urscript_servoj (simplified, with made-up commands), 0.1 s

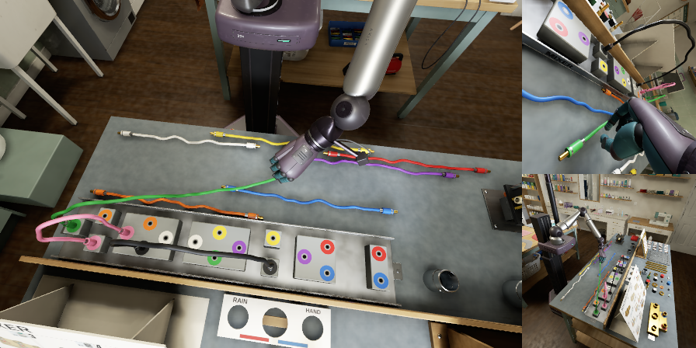R joints -72 67 -49 102 5 31 62, 474 128 919, -21 -33 -92, 85 -53 0, 1, tips 16 35 122, 16 58 123, 6 43 73, -10 40 65, -22 39 59. Torso joints 803. Base. Camera 754 101 1506, -41 -5 -91, -13 99 1
servoj([-1.2490, 1.1741, -0.8517, 1.7879, 0.0933, 0.5447, 1.0901])
rq_move(253)
set_thumb([0.016, 0.035, 0.122])
set_index([0.016, 0.058, 0.123])
set_middle([0.006, 0.043, 0.073])
set_ring([-0.010, 0.040, 0.065])
set_little([-0.022, 0.039, 0.059])
set_torso([0.803])
set_base([0.000, 0.000, 0.0000])

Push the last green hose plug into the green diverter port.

servoj([-1.1816, 1.2413, -0.8629, 1.5962, 0.1602, 0.8984, 1.2145])
rq_move(243)
set_thumb([0.016, 0.028, 0.124])
set_index([0.015, 0.066, 0.125])
set_middle([0.006, 0.043, 0.074])
set_ring([-0.010, 0.040, 0.066])
set_little([-0.021, 0.039, 0.060])
set_base([0.000, 0.000, 0.0003])
